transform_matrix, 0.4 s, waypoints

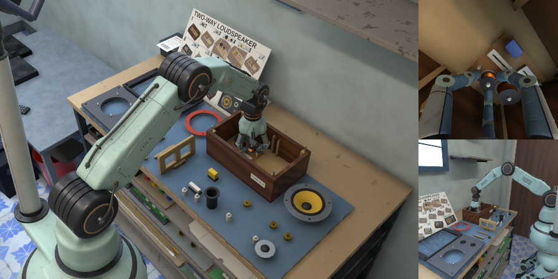R 610 38 41, 7 0 -100, -26 97 -2, 34, tips 0 -26 146, 19 12 145, -23 13 146. Base. Camera -233 -644 1115, 49 52 -70, 73 -68 0
matrix: -0.964 -0.258 0.070 0.610 -0.259 0.966 -0.002 0.038 -0.067 -0.021 -0.998 0.041; gripper: 0.034; thumb: 0.000 -0.026 0.146; index: 0.019 0.012 0.145; middle: -0.023 0.013 0.146
base: 0.000 0.000 0.000

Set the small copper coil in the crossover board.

matrix: -0.964 -0.258 0.070 0.608 -0.259 0.966 -0.003 0.037 -0.067 -0.021 -0.998 0.081; gripper: 0.042; thumb: 0.000 -0.027 0.147; index: 0.029 0.016 0.148; middle: -0.024 0.014 0.146
